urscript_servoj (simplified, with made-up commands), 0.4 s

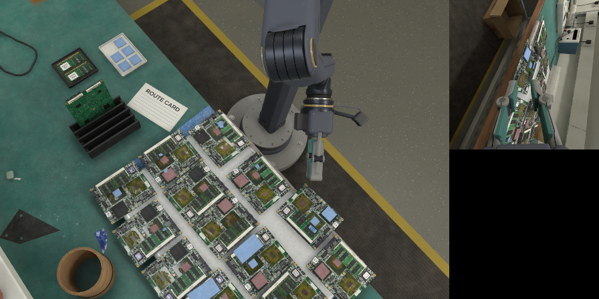R joints -41 79 25 137 8 -98 68, 297 340 61, 58 67 -47, 30 35 88, 22. Camera 663 422 925, -27 -26 -93, -77 64 4
servoj([-0.7156, 1.3856, 0.4283, 2.3866, 0.1431, -1.7123, 1.1891])
rq_move(196)

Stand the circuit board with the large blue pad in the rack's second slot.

servoj([-0.7472, 1.4726, 0.3931, 2.3246, 0.0998, -1.8004, 1.2035])
rq_move(145)
